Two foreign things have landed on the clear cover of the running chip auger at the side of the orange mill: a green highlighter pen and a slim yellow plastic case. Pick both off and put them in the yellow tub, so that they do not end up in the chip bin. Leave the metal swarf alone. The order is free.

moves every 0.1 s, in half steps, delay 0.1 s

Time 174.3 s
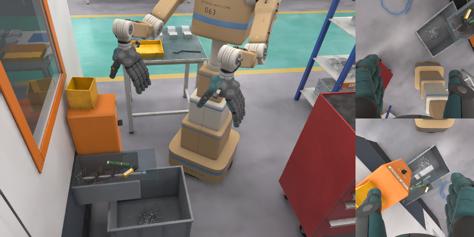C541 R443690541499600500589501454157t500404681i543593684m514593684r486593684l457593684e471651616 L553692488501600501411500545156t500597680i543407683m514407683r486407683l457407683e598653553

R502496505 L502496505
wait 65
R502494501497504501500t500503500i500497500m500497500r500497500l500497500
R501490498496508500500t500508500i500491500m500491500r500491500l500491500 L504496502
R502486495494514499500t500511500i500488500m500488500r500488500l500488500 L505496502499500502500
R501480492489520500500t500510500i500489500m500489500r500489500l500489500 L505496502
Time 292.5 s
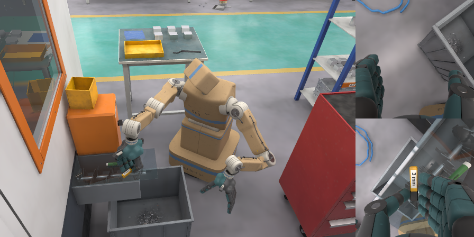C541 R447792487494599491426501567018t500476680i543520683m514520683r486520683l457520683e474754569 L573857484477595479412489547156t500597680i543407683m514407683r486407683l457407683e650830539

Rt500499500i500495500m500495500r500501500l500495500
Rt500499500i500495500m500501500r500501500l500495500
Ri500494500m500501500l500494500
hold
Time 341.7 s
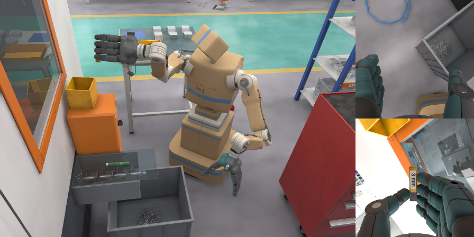C541 R418647539403506522478453415013t500476681i543515684m514515684r486515684l457515684e486701584 L573813484477595479412489547156t500597680i543407683m514407683r486407683l457407683e638792549

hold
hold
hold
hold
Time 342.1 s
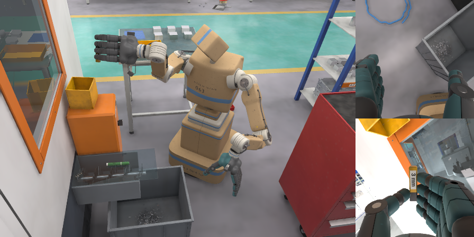C541 R418647539403506522478453415013t500476681i543515684m514515684r486515684l457515684e486701584 L573813484477595479412489547156t500597680i543407683m514407683r486407683l457407683e638792549

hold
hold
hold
R495504507502500496500
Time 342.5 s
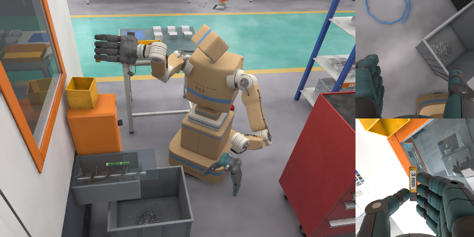C541 R418647539403506522478453415013t500476681i543515684m514515684r486515684l457515684e486701584 L573813484477595479412489547156t500597680i543407683m514407683r486407683l457407683e638792549

R490512509504500495500
R481522513509502491500
R472534514511502485500
R464544517513502481500
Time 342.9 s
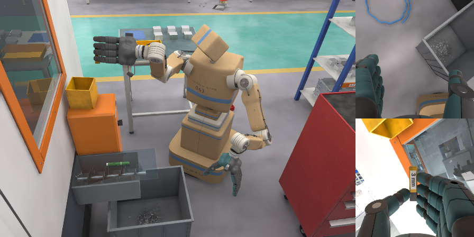C541 R415651540403510523475458413013t500476681i543515684m514515684r486515684l457515684e483702584 L573813484477595479412489547156t500597680i543407683m514407683r486407683l457407683e638792549

R456552520516500479500
R454556521518500475500
R454554519518500475500
R461550518514498478500
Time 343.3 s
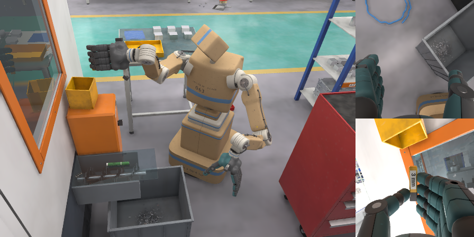C541 R406661543406522525469472409013t500476681i543515684m514515684r486515684l457515684e478704585 L573813484477595479412489547156t500597680i543407683m514407683r486407683l457407683e638792549

R466542518513498481500
R474534515511498485500
R479526513507500488500
R485518509504500491500
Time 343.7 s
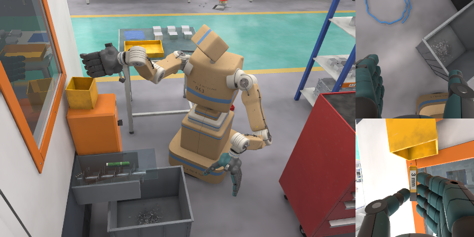C541 R398671545409532527467487406013t500476681i543515684m514515684r486515684l457515684e473706587 L573813484477595479412489547156t500597680i543407683m514407683r486407683l457407683e638792549

R491508509502498495500
hold
hold
hold
